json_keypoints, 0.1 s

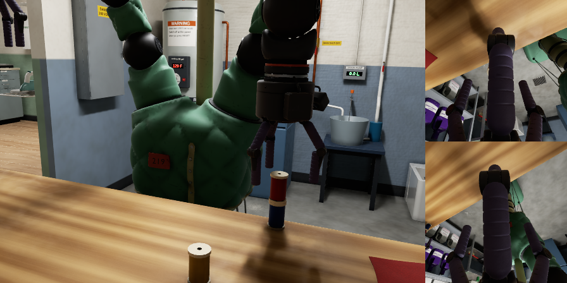R 531 -172 1173, 0 0 -100, 0 -100 0, 102. L 472 336 987, 0 0 -100, 0 -100 0, 90. Camera 1004 427 1166, -91 -35 -23, -36 93 2
{"right": {"points": [530.9, -171.7, 1292.8, 530.6, -110.8, 1172.8, 530.7, -232.8, 1172.9]}, "left": {"points": [472.0, 335.5, 1107.5, 471.9, 280.7, 987.4, 471.9, 390.9, 987.6]}}

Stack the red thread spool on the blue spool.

{"right": {"points": [530.4, -171.8, 1293.0, 530.2, -110.9, 1173.0, 530.3, -232.8, 1173.0]}, "left": {"points": [471.8, 335.6, 1163.1, 471.2, 274.6, 1043.1, 471.1, 396.6, 1043.1]}}
